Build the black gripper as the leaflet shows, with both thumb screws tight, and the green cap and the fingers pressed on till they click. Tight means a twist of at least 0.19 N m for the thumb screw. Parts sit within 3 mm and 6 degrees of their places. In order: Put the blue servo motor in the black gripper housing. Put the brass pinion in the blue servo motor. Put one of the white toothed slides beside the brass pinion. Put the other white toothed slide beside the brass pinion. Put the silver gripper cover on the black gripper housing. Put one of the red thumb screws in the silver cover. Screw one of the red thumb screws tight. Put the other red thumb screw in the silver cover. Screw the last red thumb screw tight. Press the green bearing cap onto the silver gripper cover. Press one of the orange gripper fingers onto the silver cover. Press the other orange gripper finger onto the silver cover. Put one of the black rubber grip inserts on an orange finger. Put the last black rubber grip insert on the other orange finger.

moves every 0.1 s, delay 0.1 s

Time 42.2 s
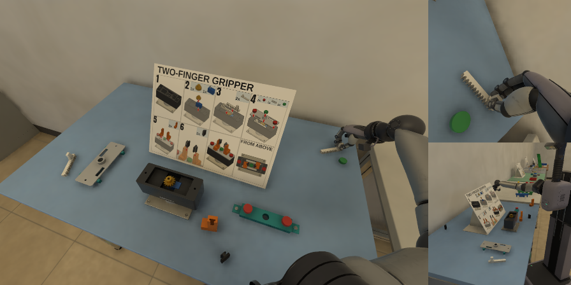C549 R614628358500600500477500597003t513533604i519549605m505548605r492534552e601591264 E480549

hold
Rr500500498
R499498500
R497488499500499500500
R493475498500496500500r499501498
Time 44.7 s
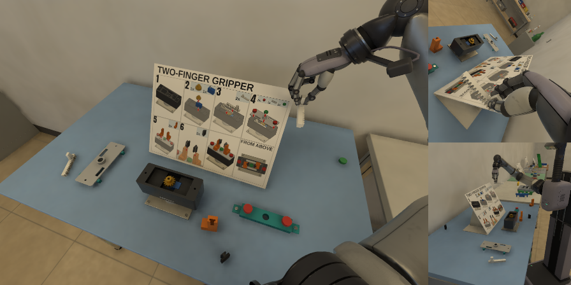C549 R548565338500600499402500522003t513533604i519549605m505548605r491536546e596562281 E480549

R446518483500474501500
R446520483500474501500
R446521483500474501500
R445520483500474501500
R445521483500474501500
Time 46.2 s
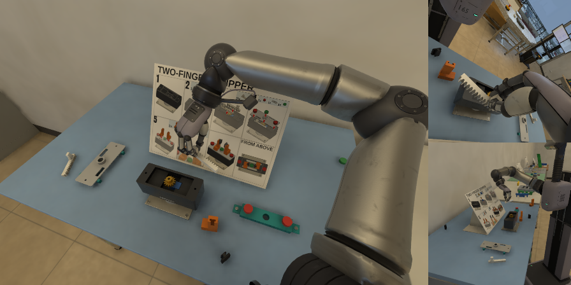C549 R485589320499600498435498424003t512533604i520548605m505549605r491536546e561547307 E480549

R446521482500474501500t502516494
R448521483500475501500
R453521484500478501500
R465521488500483501500e458514509
R477521492501489501500
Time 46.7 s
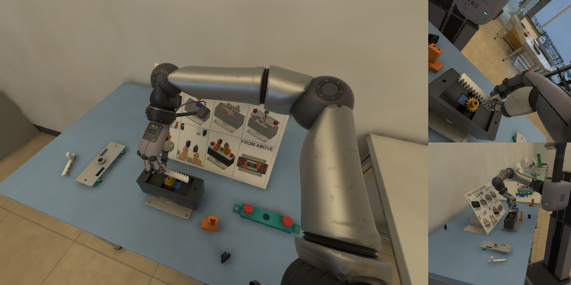C549 R467596314499600497461497408003t512533604i520548605m505548605r491536546e542548313 E480549

R488515495
R495509497
hold
hold
hold
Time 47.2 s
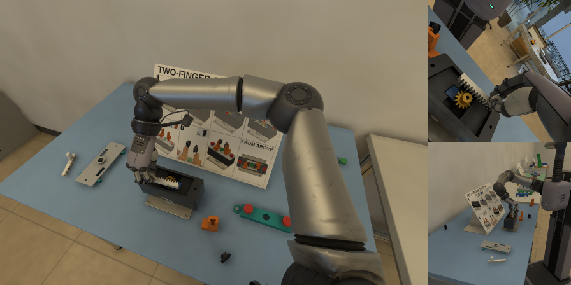C549 R461602312498600497470497405003t512533604i520548605m505548605r491536546e535552315 E480549

hold
R499500500499502498500
R499502500497504496500
R498503500496505494500
R498504499496506494500
R498505499
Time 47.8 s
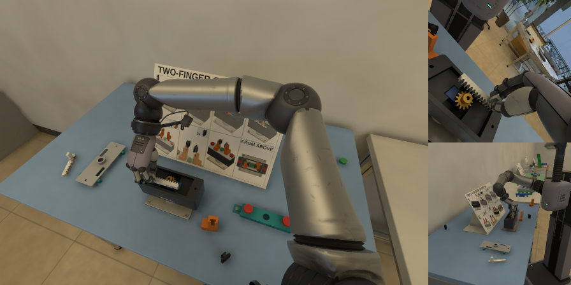C549 R461603313502600494467495406003t512533604i520548605m505548605r491536546e534552315 E480549

R499506499
R499505499500501499500
R500504499
R499503498
R499503497
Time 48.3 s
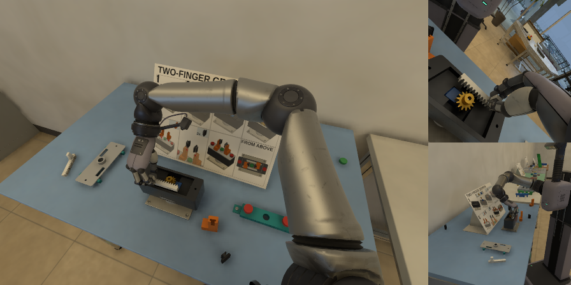C549 R461605312505600493464495407003t512533604i520548605m505548605r491536546e533553315 E480549

R499503497
R500504498501500501500
hold
Rt503516494
R500500499500500501500
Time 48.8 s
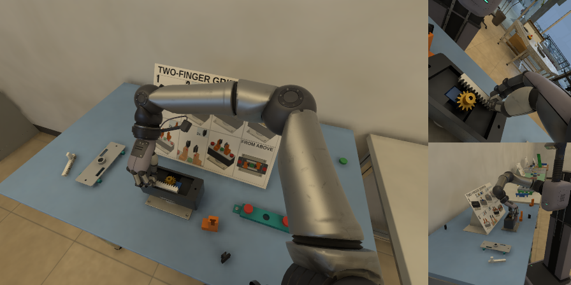C549 R461607312504600493464495407003t512533604i520548605m505548605r491536546e533553315 E480549

hold
hold
hold
R500502498501500501500t502514495i499495498m500493497
R501505498501500502500t502512495i499495498
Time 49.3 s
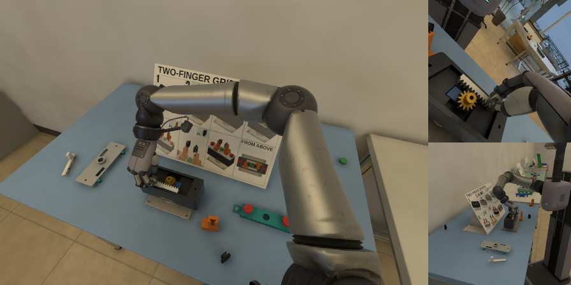C549 R461607312503600493464495407002t512533604i520547605m505549605r491536546e534553315 E480549

Rt502511496i499495498m500494498
Rt501508497i499496498m500496498
R500501499500500501500t500503499i500499499m500499499
Rt500499500i500501500m500501500
Rt500499500i500502500m500503500
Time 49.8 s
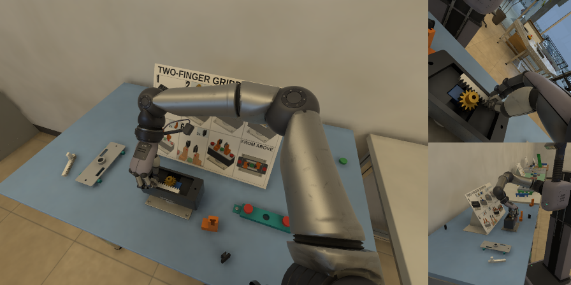C549 R461608312502600494464495407004t512531605i520548605m505549605r491536546e535554315 E480549

Rt500498500i500503500m500504500
Rt500497500i500504500m500505500
Rt500493499i500505500m500503500r500499504
Rt500495500i500503501
Rr500499504
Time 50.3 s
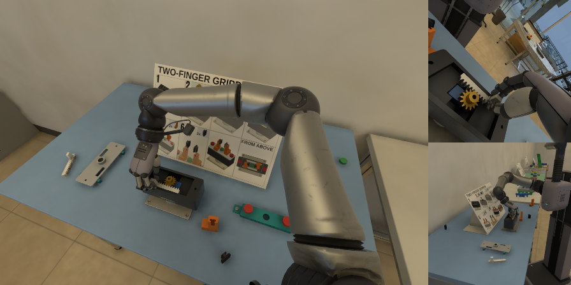C549 R461608312501600494464495407015t512526604i520553605m505554605r491535548e535554315 E480549

Rr500499505
hold
Rr500499504
hold
hold
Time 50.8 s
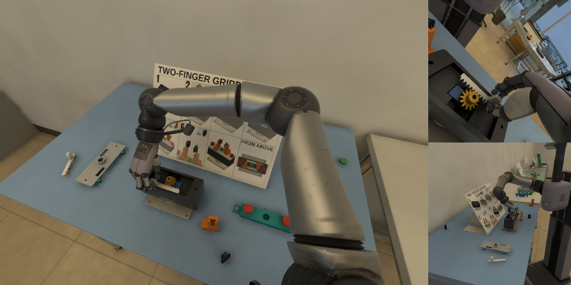C549 R461608312501600494464495407017t512524605i520554606m505554605r491534555e535554315 E480549

R499489499502500500500
R499478499504500501500
R499470498505500501500
R500470498505500501500
R500478498
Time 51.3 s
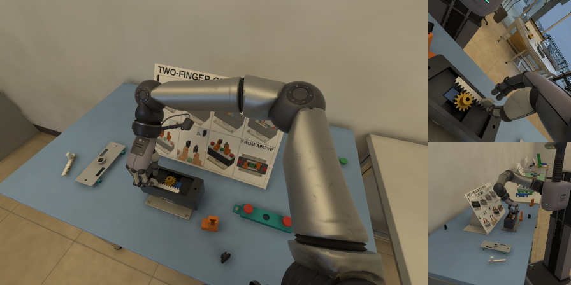C549 R461601312500600498464498407017t512524605i520554606m505554605r491534555e536550314 E480549

hold
hold
hold
hold
hold
B500504499
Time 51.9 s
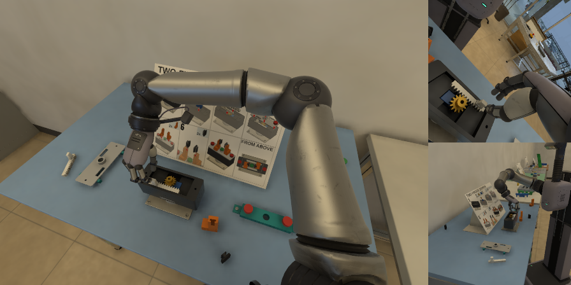C549 R461598312500600500464500407017t512524605i520554606m505554605r491534555e536548313 E480549

B501510497
B502518494
B503526492
B504533489
B505540487
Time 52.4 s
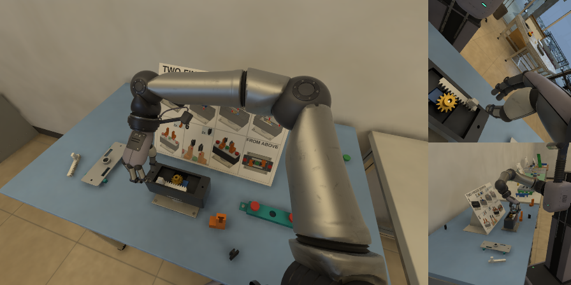C549 R461598312500600500464500407017t512524605i520554606m505554605r491534555e537548314 E480549

B506546485
B506552484
B507558482
B508563480
B508566479
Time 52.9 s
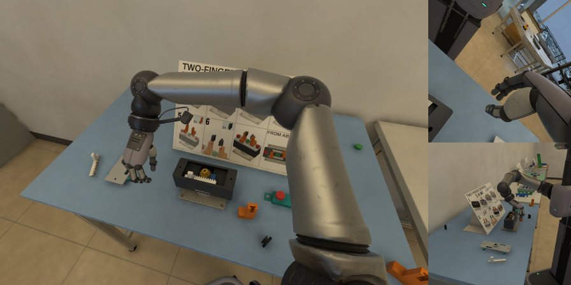C549 R461598312500600500464500407017t512524605i520554606m505554605r491534555e538548314 E480549

B509569478
B509572477
B509574477
B509575477
B510575476
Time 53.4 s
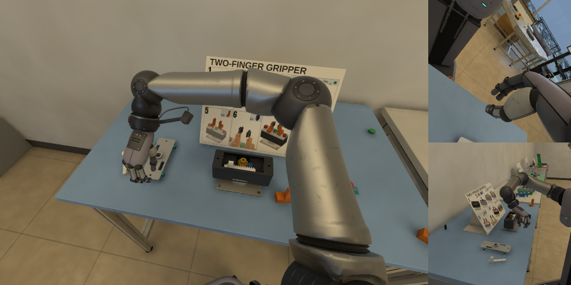C549 R461598312500600500464500407017t512524605i520554606m505554605r491534555e539548315 E480549

B510574476
B510573477
B509571478
B508568478
B508563479
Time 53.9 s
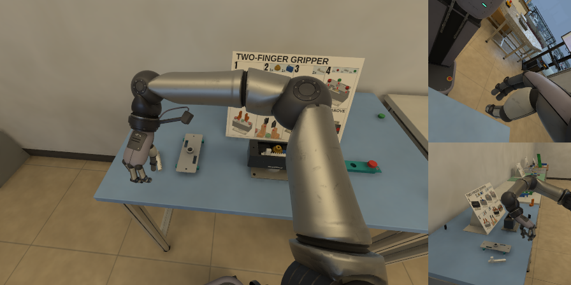C549 R461598312500600500464500407017t512524605i520554606m505554605r491534555e537548313 E480549

B508559481
B507554483
B506549485
B505542487
B504536489
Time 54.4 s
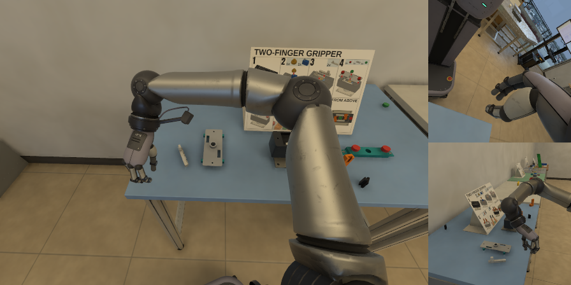C549 R461598312500600500464500407017t512524605i520554606m505554605r491534555e537548313 E480549

B503529491
B502521493
B501513495
B501506498
hold
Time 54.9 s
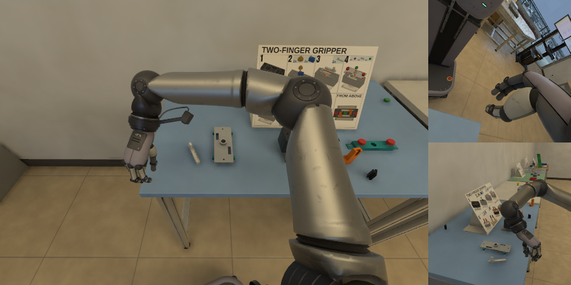C549 R461598312500600500464500407017t512524605i520554606m505554605r491534555e537548313 E480549

hold
hold
hold
hold
R503503507500504500500t501498500i500503500m500503500
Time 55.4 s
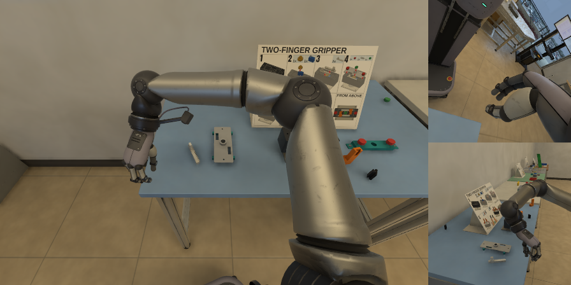C549 R461598312500600500464500407017t512524605i520554606m505554605r491534555e536548313 E480549

R507507517500509500500
R512513531500515500500
R517518541500520500500t500499500
R519521547500523500500
R521522550500524500500
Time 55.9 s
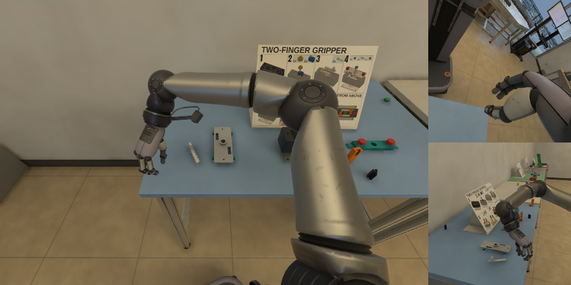C549 R465602322500600499449499414022t513522605i520557606m505557605r491534555e540550314 E480549

R521522551501525500500
R521522551501525499500
R521522551501526499500
R521522551501525500500
R521522550501525500500
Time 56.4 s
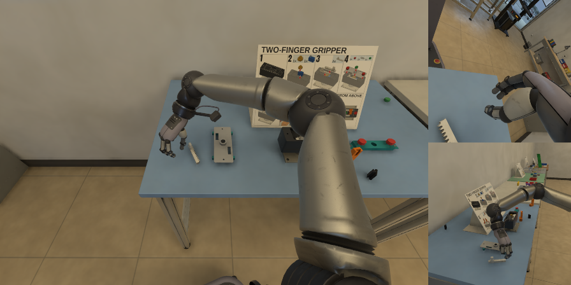C549 R474612344500600500421500439022t513522605i520557606m505557605r491534555e547556315 E480549

R519522547501523500500
R515522537500518500500
R510521526500513500500
R505515514
hold
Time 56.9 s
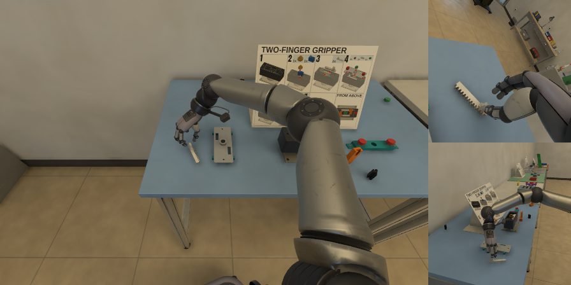C549 R480621358500600499409499459022t513522605i520557606m505557605r491534555e547561316 E480549

hold
hold
hold
R498505498
R496510498501500499500
R496516498
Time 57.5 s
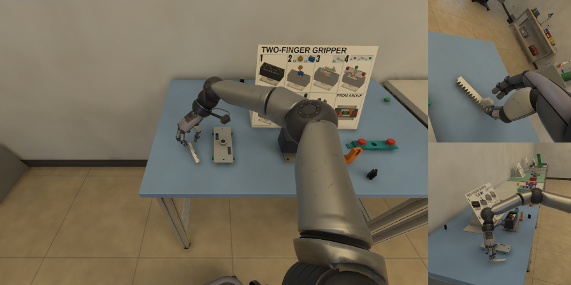C549 R480622359500600500408500460022t513522605i520557606m505557605r491534555e547562316 E480549

R497518498
R499514499
hold
hold
Rt500505500i500495500m500496500
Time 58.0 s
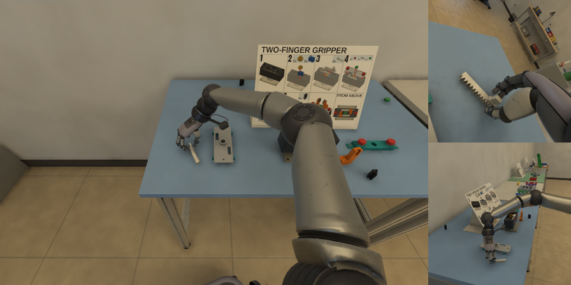C549 R480628359501600500409501460022t513522605i520557606m505557605r491534555e546564317 E480549

Rt500506500i500494500m500495500
Ri500494500
Rt500505500i500494500m500495500
Rt500505500i500494500m500495500
Rt500505500i500494500m500495500
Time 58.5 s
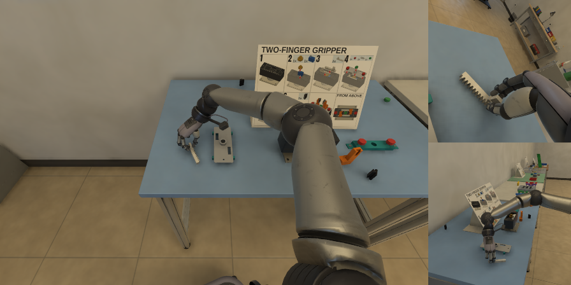C549 R480628359501600500409501460008t513529605i520549606m505550605r491534555e546564317 E480549

Rt500502500i500497500m500495500
Rt500504498i499496498m500499499
Rt501511496i498494497m500496498r500500499
Rt502518493i498491496m500494496r500500497
Rt502519493m500492496
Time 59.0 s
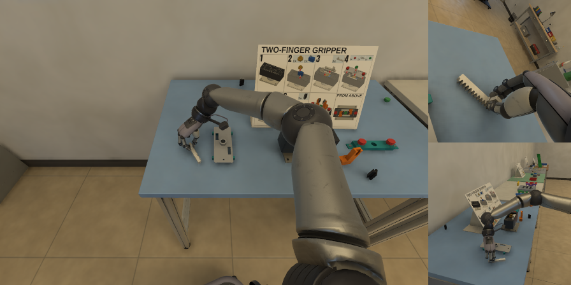C549 R480628359501600500409501460004t512531604i520547605m505548605r491534554e546564317 E480549

hold
Rr500500498
Rr500500498
Rr500500498
Rr500501498
hold
R499498498r500501498
R501490498500501500500
R505480499500503500500e511493497
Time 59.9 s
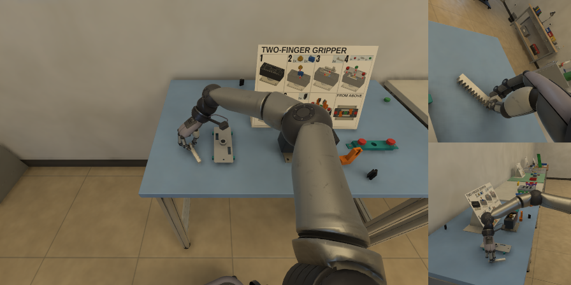C549 R479628358501600500409501460003t513531604i520546605m506548605r491535549e546564316 E480549

R514475499500508500500t503517493i498491497r500501499
R524475500500513500500
R533479500500519500500
R540482500500522500500
R544484500500524501500
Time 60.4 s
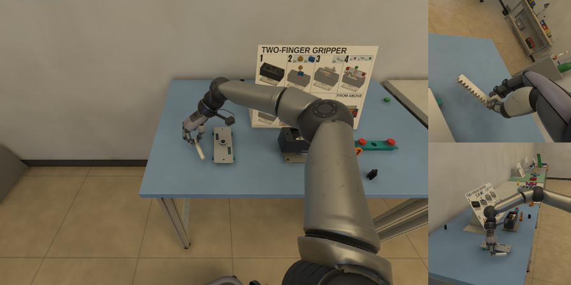C549 R486620359501600500404501471003t513532604i521547606m506548605r491536548e554560314 E480549

R545485500500525501500
R545485500500525500500
R545486500500525500500
R545485500500525500500
R546486500500525500500
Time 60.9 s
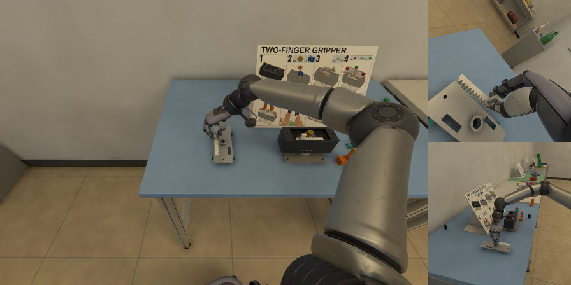C549 R505614359500600501400500508003t513532604i521547606m506548605r491536548e575555302 E480549

R546485500501525500500
R545486500501525500500e535508469
R545485500500526500500
R545486501500526500500
R545485501500525500500
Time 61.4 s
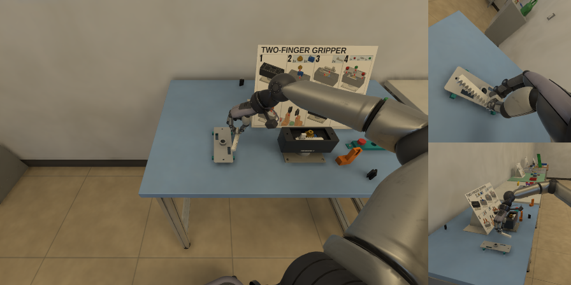C549 R522609360500600501407499538003t513532604i521547606m506548605r491536548e586556293 E480549

R545485501500525500500
R545485501500525500500
R545486501500525500500
R545487501500525500500
R545488501500525500500
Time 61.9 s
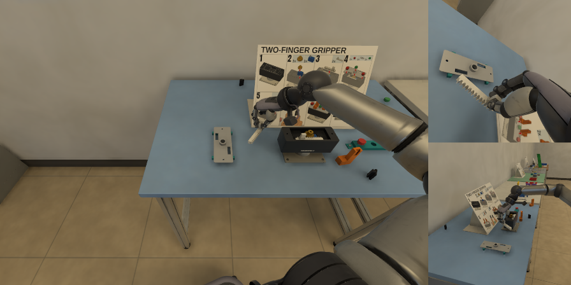C549 R540604360500600501426499567003t513532604i521547606m506548605r491536548e596565282 E480549

R546489501500526500500e510532484
R546492501500526499500e507527486
R546494501500526499500e506522485
R546496501500526499500
R546496501501525500500
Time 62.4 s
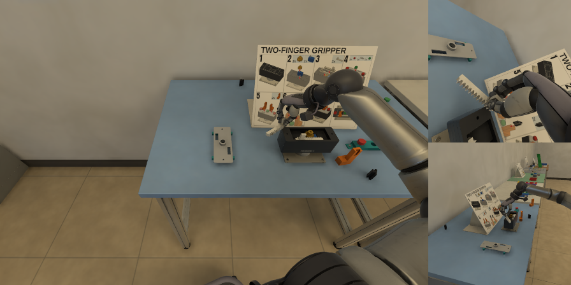C549 R558600361500600502453498588003t513532604i521547606m506548605r491536548e600577275 E480549

R546497501501525500500
R546497501500525500500
R545498501500525500500
R543498501500524500500
R539501501500522500500
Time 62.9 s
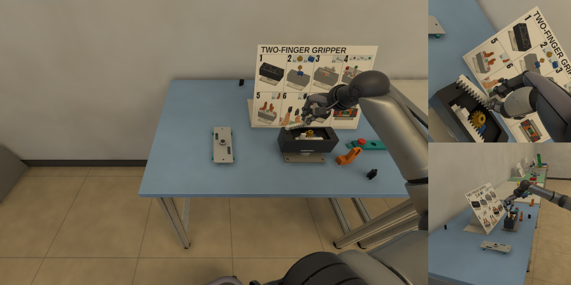C549 R578599361500600502489498599003t513532604i521547606m506548605r491536548e601584271 E480549

R530506500500517500500
R520511500500512499500
R510511500
hold
hold
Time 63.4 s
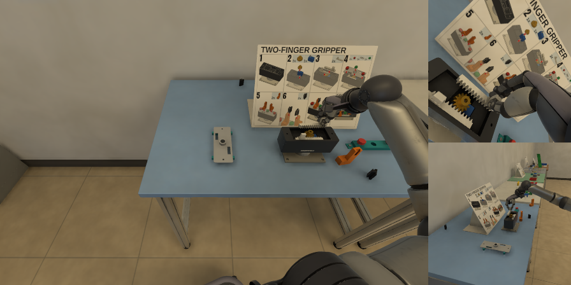C549 R588601361500600502508498600003t513532604i521547606m506548605r491536548e601586269 E480549

hold
hold
R499501500502499503500
R499502500503499505500
R499503501504498507500
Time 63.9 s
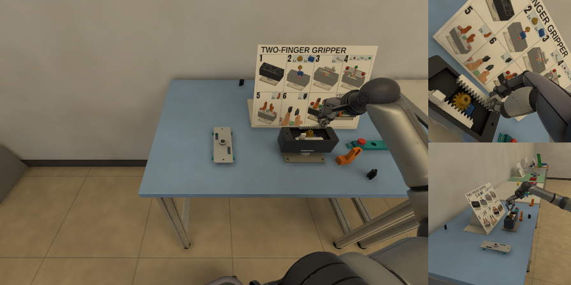C549 R588603362498600503509497600003t513532604i521547606m506548605r491536548e601587268 E480549

R499504501504498507500t504516494i497490496r500501499
R499505501503498506500
R499506500
R499505500
R499504500
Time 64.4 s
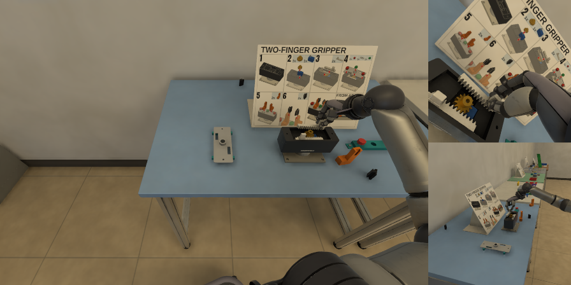C549 R588604362491599507507494600003t514531604i520547606m506547605r491537547e601589267 E480549

hold
R499502501
R499503501500500499500t502517494
R498504501
R498504500
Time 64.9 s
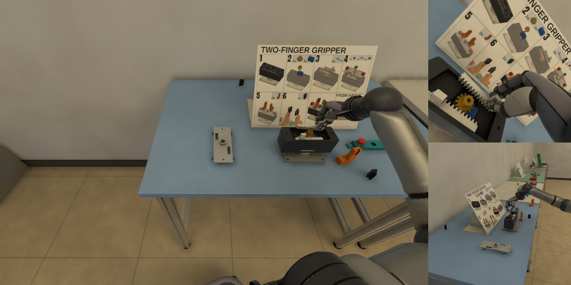C549 R588606362491599507507493600003t514531605i520547606m506547605r491537547e601590267 E480549

R499504500500500499500
hold
hold
hold
R499498501
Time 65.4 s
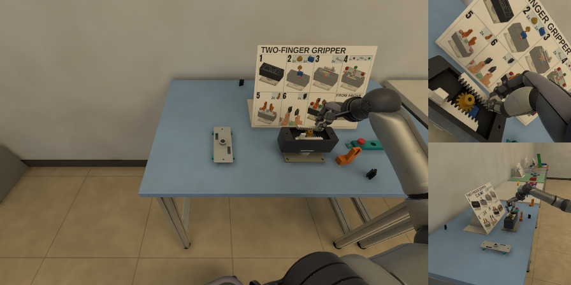C549 R588607362492599507507493600003t514531605i520546606m506547605r491537547e601590266 E480549

R498490500
R498489500
R499492500
hold
hold
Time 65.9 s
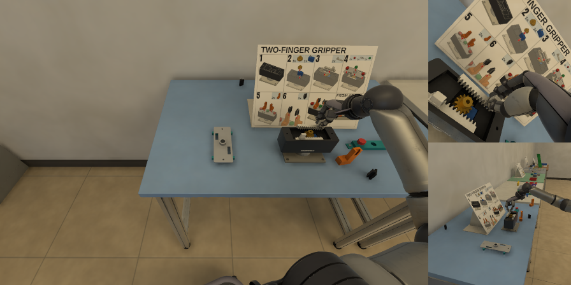C549 R588604362492599507507493600003t514531605i520546606m506547605r491537547e601589267 E480549

Rt502518493i499491497
hold
hold
R499500500499499501500
R499500499498498501500
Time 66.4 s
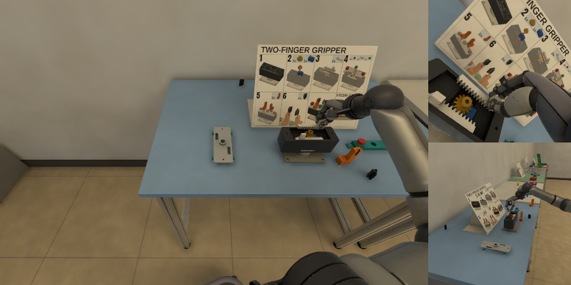C549 R588604362492599507506493600003t514531605i521546606m506547605r491537547e601589267 E480549

R499500499496497502500
R499500499496496502500
R500501500
R499501500
R499502500
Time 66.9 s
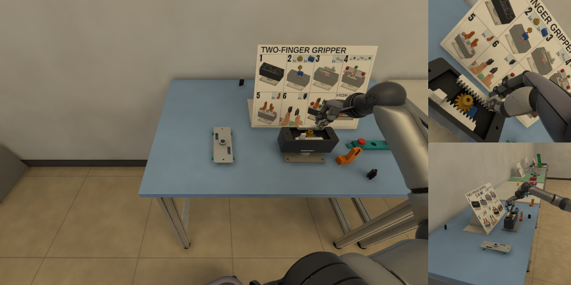C549 R588605362490599503503497600003t514531605i521546606m506547605r491537547e601588268 E480549

R499502500
R499502500
R499502501
R499503501500500499500
R499504501
